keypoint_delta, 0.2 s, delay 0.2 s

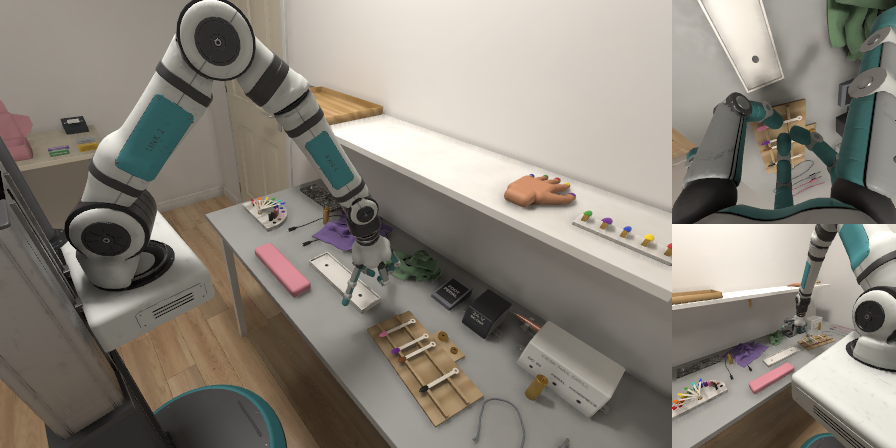R 140 607 633, 29 95 9, 82 -19 -54, 14, tips 0 -15 133, 112 -36 130, 9 12 133, -9 12 133, -112 -36 130. Base. Camera 745, 2 57 82, 100 -4 0

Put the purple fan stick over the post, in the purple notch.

R579534435460506493452515469t500500500i501500499m500500500r500500500l500500500 B500500500
